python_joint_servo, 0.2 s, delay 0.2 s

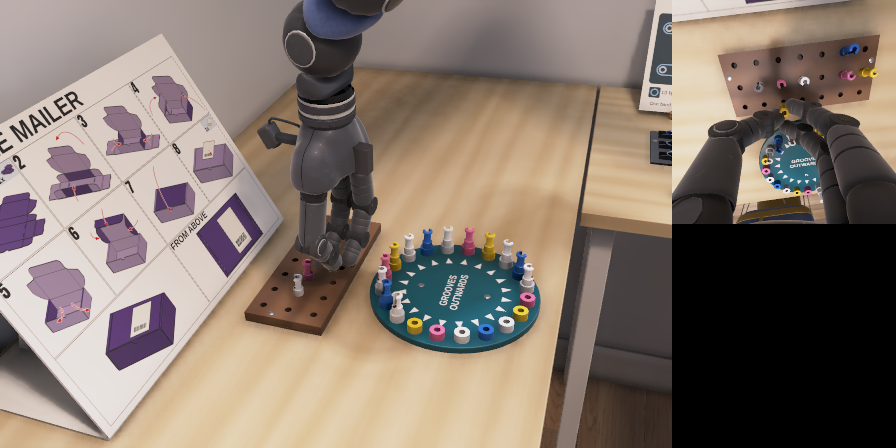R joints 135 21 -126 103 -68 35 -95, 749 -103 63, 2 -6 -100, -17 -98 6, 0, tips 0 -10 176, 15 11 178, -15 5 176. Torso joints 312. Base. Camera 477 541 538, 33 -78 -53, -93 -36 -5
arm.servo_j([2.363, 0.363, -2.201, 1.800, -1.179, 0.603, -1.665])
arm.gripper.move(0.000)
arm.move_thumb(0.000, -0.010, 0.176)
arm.move_index(0.015, 0.011, 0.178)
arm.move_middle(-0.015, 0.005, 0.176)
torso.move(0.312)
base.move(0.000, 0.000, 0.000)

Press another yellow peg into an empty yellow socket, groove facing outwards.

arm.servo_j([2.377, 0.361, -2.149, 1.817, -1.239, 0.634, -1.403])
arm.move_thumb(0.000, -0.004, 0.173)
arm.move_index(0.015, 0.004, 0.175)
arm.move_middle(-0.015, 0.003, 0.176)
